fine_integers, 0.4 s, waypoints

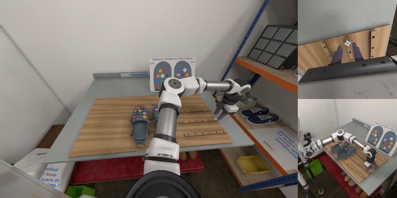R 775 -271 70, 0 0 -100, -92 -39 0, 31. Base. Camera 250 26 571, 71 23 -66, 31 -95 0
77542,-27113,7035,26170,-17372,37,3100,0,0,0

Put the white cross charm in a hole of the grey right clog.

77438,-27051,4206,26169,-17370,19,3100,0,1,1
